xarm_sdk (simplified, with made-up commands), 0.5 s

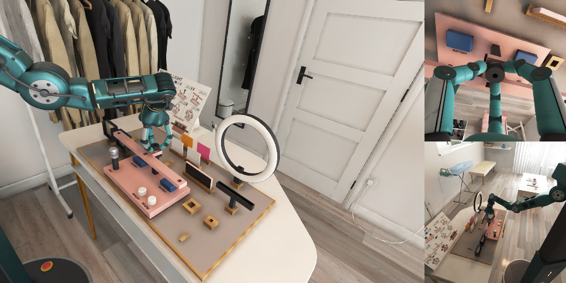R 408 388 166, 1 -1 -100, 77 -64 1, 30, tips 0 -24 152, 20 11 153, -20 11 153. Base. Camera 739 -209 595, -18 84 -51, 96 27 11
arm.set_servo_cartesian([408.0, 387.6, 165.9, 179.5, 0.1, 50.2])
arm.set_gripper_position(172)
arm.move_thumb(0.0, -24.3, 152.0)
arm.move_index(19.7, 11.4, 152.6)
arm.move_middle(-19.6, 11.3, 152.5)
base.move(0.0, 0.0, 0.0)

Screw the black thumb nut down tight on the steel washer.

arm.set_servo_cartesian([408.2, 387.7, 166.1, 179.7, 0.2, 23.9])
arm.set_gripper_position(42)
arm.move_thumb(0.0, 0.2, 140.1)
arm.move_index(-8.6, -4.9, 133.6)
arm.move_middle(9.9, -5.5, 133.0)
